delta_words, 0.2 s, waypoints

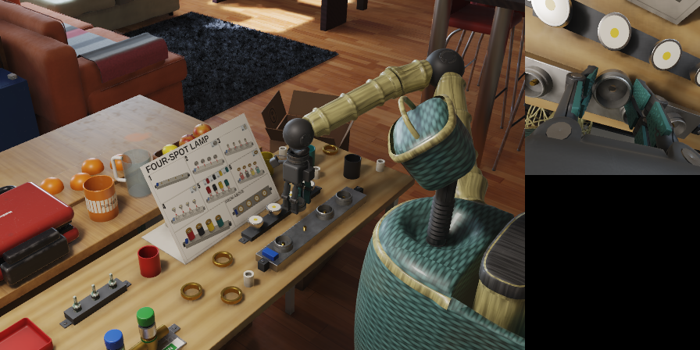R 94 1032 1472, 1 100 2, 60 -2 80, 53. Base. Camera 1120, 0 54 84, 100 1 0

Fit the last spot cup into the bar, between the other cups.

R left 5 down 2 near 35 tipnear 1 ccw 1 close 10
